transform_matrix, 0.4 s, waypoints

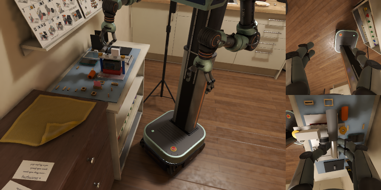R 345 -392 216, 12 -9 -99, 60 -79 15, 13, tips 0 -14 144, 12 16 146, -12 16 146. L 252 251 222, 0 0 -100, 0 -100 0, 100, tips 0 60 146, 12 -58 147, -12 -58 147. Base. Camera 973 662 789, -52 -58 -63, -76 65 2
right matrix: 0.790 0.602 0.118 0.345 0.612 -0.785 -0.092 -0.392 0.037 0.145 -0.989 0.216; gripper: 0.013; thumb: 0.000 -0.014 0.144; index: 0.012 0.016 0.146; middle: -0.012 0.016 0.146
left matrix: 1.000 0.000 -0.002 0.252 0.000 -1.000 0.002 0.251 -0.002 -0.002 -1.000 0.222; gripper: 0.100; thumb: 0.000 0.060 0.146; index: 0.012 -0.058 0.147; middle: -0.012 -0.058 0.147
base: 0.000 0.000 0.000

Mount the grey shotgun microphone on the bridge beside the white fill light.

right matrix: 0.791 0.601 0.114 0.341 0.611 -0.787 -0.089 -0.389 0.036 0.140 -0.989 0.214; gripper: 0.000; thumb: 0.000 0.017 0.125; index: 0.012 -0.009 0.135; middle: -0.012 -0.011 0.133
left matrix: 1.000 0.000 -0.002 0.252 0.000 -1.000 0.001 0.251 -0.002 -0.001 -1.000 0.222; thumb: 0.000 0.059 0.145
